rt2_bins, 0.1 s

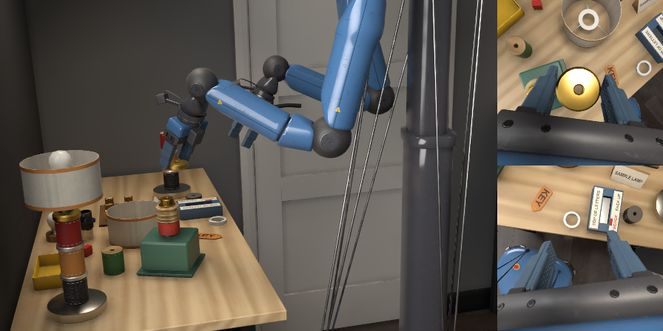R 374 -164 244, 49 9 -87, 49 -85 19, 68. L 533 93 255, 38 -30 -88, -62 -78 0, 57. Base. Camera 325 1659 659, 2 -96 -26, -100 0 -4

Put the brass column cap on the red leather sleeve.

0 128 128 128 128 128 128 70 128 120 134 128 128 122 128 128 128 128
